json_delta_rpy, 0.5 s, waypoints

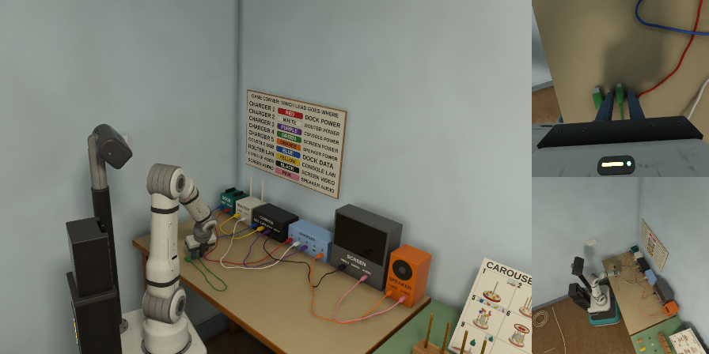R 289 314 15, -1 44 -90, 100 4 1, 25. Base. Camera -265 -1194 970, 46 81 -36, 87 -49 3

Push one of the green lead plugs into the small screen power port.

{"arm": {"position": {"x": 1.5, "y": -1.1, "z": 5.3}, "rotation": {"roll": -0.1, "pitch": 0.1, "yaw": -0.7}, "grip": 0.06}}
